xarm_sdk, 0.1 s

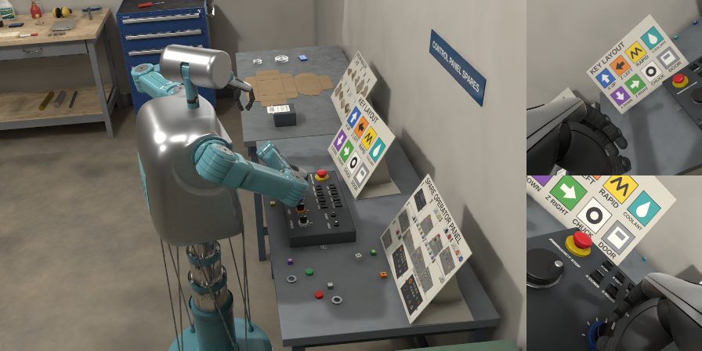R 404 80 86, 0 0 -100, 97 -23 0, 9, tips 14 30 124, 15 64 125, 7 45 63. L 311 419 320, 1 1 -100, -100 -1 -1, 8, tips 15 -35 125, 24 -58 125, 6 -59 126. Base. Camera -232 -1640 1304, 24 82 -53, 95 -31 -6
right.set_servo_cartesian([404.0, 79.6, 85.8, 179.8, -0.1, 76.8])
right.set_gripper_position(82)
right.move_thumb(14.4, 30.0, 123.8)
right.move_index(15.2, 63.7, 124.7)
right.move_middle(6.9, 44.9, 63.1)
left.set_servo_cartesian([311.0, 419.1, 319.6, -179.7, 0.3, -89.7])
left.set_gripper_position(75)
left.move_thumb(14.8, -35.1, 124.6)
left.move_index(24.1, -58.4, 125.2)
left.move_middle(6.3, -58.8, 125.7)
base.move(0.0, 0.0, 0.0)

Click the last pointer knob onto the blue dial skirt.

right.set_servo_cartesian([403.9, 78.6, 83.7, 180.0, 0.1, 76.9])
right.set_gripper_position(0)
right.move_thumb(17.2, 50.7, 117.0)
right.move_index(18.2, 45.8, 118.6)
left.set_servo_cartesian([312.2, 419.6, 319.0, -179.8, 0.3, -89.7])
left.set_gripper_position(77)
left.move_thumb(14.8, -34.5, 124.3)
left.move_index(23.9, -59.1, 126.0)
left.move_middle(6.3, -59.0, 125.7)
base.move(0.1, 0.1, 0.0)
